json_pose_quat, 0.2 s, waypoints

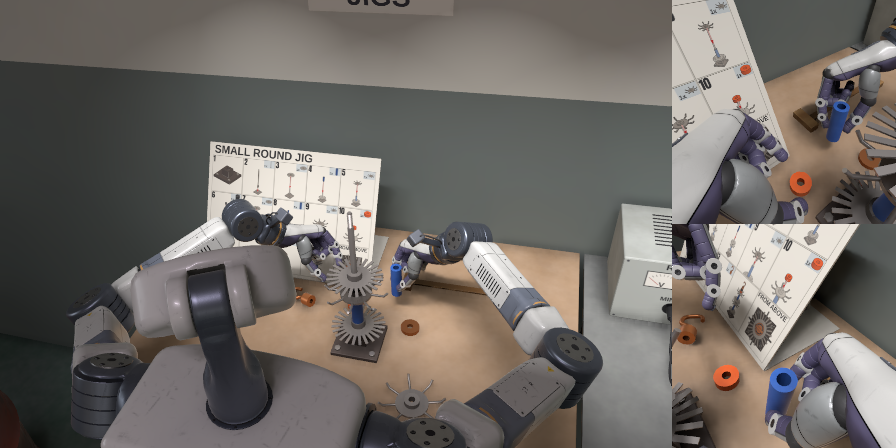R 640 -53 75, -27 39 -88, 82 58 0, 8, tips 15 31 123, 16 63 125, 6 44 69, -10 40 61, -21 40 55. L 598 84 125, -20 -54 -82, -94 33 1, 25, tips 15 -19 124, 15 -75 126, 6 -43 74, -10 -40 66, -22 -39 58. Base. Camera -361 -301 1075, 73 27 -63, 29 -95 -8
{"right": {"position": [0.640, -0.053, 0.075], "rotation": [0.215, -0.444, -0.862, -0.113], "gripper": 0.008, "thumb": [0.015, 0.031, 0.123], "index": [0.016, 0.063, 0.125], "middle": [0.006, 0.044, 0.069], "ring": [-0.010, 0.040, 0.061], "little": [-0.021, 0.040, 0.055]}, "left": {"position": [0.598, 0.084, 0.125], "rotation": [0.248, 0.553, -0.776, 0.172], "gripper": 0.025, "thumb": [0.015, -0.019, 0.124], "index": [0.015, -0.075, 0.126], "middle": [0.006, -0.043, 0.074], "ring": [-0.010, -0.040, 0.066], "little": [-0.022, -0.039, 0.058]}, "base": [0.000, 0.000, 0.000]}

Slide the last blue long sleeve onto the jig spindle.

{"right": {"position": [0.627, -0.049, 0.134], "rotation": [0.216, -0.444, -0.862, -0.113], "gripper": 0.000, "thumb": [0.017, 0.042, 0.120], "index": [0.018, 0.050, 0.121], "middle": [0.006, 0.044, 0.067], "ring": [-0.010, 0.040, 0.059], "little": [-0.021, 0.040, 0.054]}, "left": {"position": [0.618, 0.071, 0.074], "rotation": [0.258, 0.563, -0.763, 0.188], "middle": [0.007, -0.043, 0.074], "little": [-0.022, -0.039, 0.059]}}
